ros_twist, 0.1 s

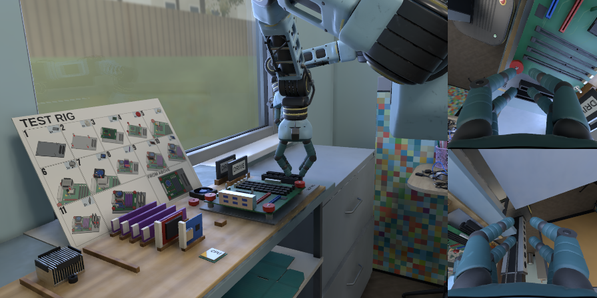R 489 -332 132, -35 14 -93, -38 -92 0, 23, tips 19 -20 131, 19 19 131, -19 19 131, -19 -19 131. L 365 -59 79, 3 -6 -100, 92 39 1, 18, tips 19 17 131, 19 -17 131, -19 -17 131, -19 16 131. Base. Camera -5 783 342, 56 -80 -22, -82 -56 -5

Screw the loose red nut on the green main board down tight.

right_twist: {linear: {x: 0.000, y: 0.000, z: 0.000}, angular: {x: 0.00, y: 0.00, z: 0.00}}
right_gripper: {position: 0.023}
right_thumb: {thumb_x: 0.000, thumb_y: 0.000, thumb_z: 0.000}
right_index: {index_x: 0.000, index_y: 0.000, index_z: 0.000}
right_middle: {middle_x: 0.000, middle_y: 0.000, middle_z: 0.000}
right_ring: {ring_x: 0.000, ring_y: 0.000, ring_z: 0.000}
left_twist: {linear: {x: 0.003, y: -0.003, z: -0.032}, angular: {x: 0.01, y: 0.00, z: 1.20}}
left_gripper: {position: 0.018}
left_thumb: {thumb_x: 0.000, thumb_y: 0.000, thumb_z: 0.000}
left_index: {index_x: 0.000, index_y: 0.000, index_z: 0.000}
left_middle: {middle_x: 0.000, middle_y: 0.000, middle_z: 0.000}
left_ring: {ring_x: 0.000, ring_y: 0.000, ring_z: 0.000}
cmd_vel: {linear: {x: 0.000, y: 0.000}, angular: {z: 0.00}}
